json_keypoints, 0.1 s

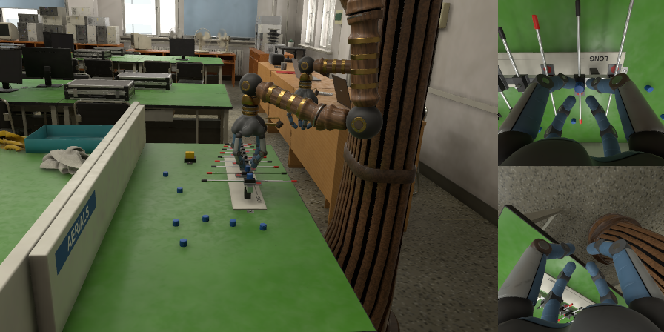R 123 -481 163, 0 0 -100, -13 99 0, 39, tips 0 -29 179, 29 0 179, 0 29 179, -29 0 179. L 365 51 136, 0 -1 -100, -79 61 0, 37, tips 0 28 179, 28 0 179, 0 -29 178, -28 0 178. Base. Camera 339 1572 624, 1 -95 -31, -100 -3 4
{"right": {"points": [122.8, -480.8, 283.3, 126.5, -510.1, 163.4, 118.9, -452.0, 163.2], "thumb": [0.0, -29.5, 178.9], "index": [29.1, 0.0, 178.6], "middle": [0.1, 28.8, 178.9], "ring": [-29.3, 0.0, 179.0]}, "left": {"points": [365.6, 51.5, 255.6, 343.1, 67.9, 135.5, 387.8, 33.2, 135.7], "thumb": [0.0, 27.5, 178.6], "index": [28.1, -0.2, 178.5], "middle": [0.4, -28.6, 178.1], "ring": [-27.9, 0.1, 178.1]}, "base": [0.0, 0.0, 0.000]}

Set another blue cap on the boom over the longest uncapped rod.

{"right": {"points": [122.9, -480.8, 283.3, 126.6, -510.3, 163.3, 119.0, -451.9, 163.2], "thumb": [0.0, -29.8, 178.8], "index": [29.5, 0.0, 178.7], "middle": [0.1, 29.1, 179.0], "ring": [-29.3, 0.0, 179.2]}, "left": {"points": [360.7, 73.9, 267.8, 337.2, 91.0, 147.7, 383.6, 55.1, 147.8], "thumb": [0.0, 28.2, 178.8], "index": [29.5, -0.2, 178.7], "middle": [0.4, -30.0, 178.3], "ring": [-28.6, 0.3, 178.2]}, "base": [0.1, 0.0, 0.000]}
